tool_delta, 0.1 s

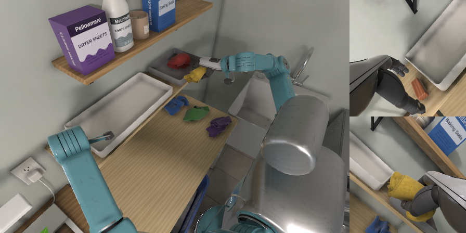R 118 518 702, -35 91 23, -75 -42 51, 2, tips 15 42 122, 16 60 124, 3 59 124. L -290 541 322, -5 100 5, 70 7 -71, 83, tips 15 2 125, 21 -96 125, 4 -96 126. Base. Camera 1787, 2 75 66, 100 -3 0

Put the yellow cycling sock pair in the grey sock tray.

R480526497495500500498t504526486i504480492m501490495 L498490509498500500501t500500500i500500500m500500500 B500500500
